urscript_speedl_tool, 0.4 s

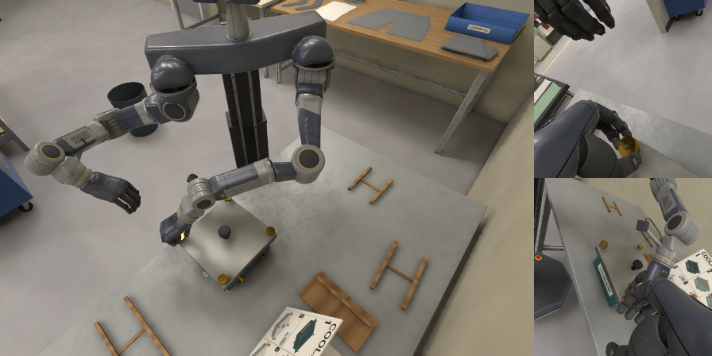R -468 676 495, -1 100 0, 100 1 -4, 40, tips 15 19 124, 21 74 126, 4 74 125, -13 75 122, -28 76 109. L -322 793 433, 0 100 -2, 97 0 23, 17, tips 23 -31 123, 23 -67 126, 5 -59 124, -11 -43 56, -22 -41 51. Base. Camera 916, -4 76 65, 100 5 0

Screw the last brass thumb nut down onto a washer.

speedl(in_tool([0.000, 0.000, 0.000, 0.00, 0.00, 0.00]), a=5) # right
rq_move(149) # right
set_thumb([0.000, 0.000, 0.000]) # right
set_index([0.000, 0.000, 0.000]) # right
set_middle([0.000, 0.000, 0.000]) # right
set_ring([0.000, 0.000, 0.000]) # right
set_little([0.000, 0.000, 0.000]) # right
speedl(in_tool([0.000, 0.003, -0.001, 0.00, 0.00, 0.21]), a=5) # left
rq_move(249) # left
set_thumb([0.000, 0.000, 0.000]) # left
set_index([0.000, 0.000, 0.000]) # left
set_middle([0.000, 0.000, 0.000]) # left
set_ring([0.000, 0.000, 0.000]) # left
set_little([0.000, 0.000, 0.000]) # left
set_base([0.000, 0.000, 0.000])
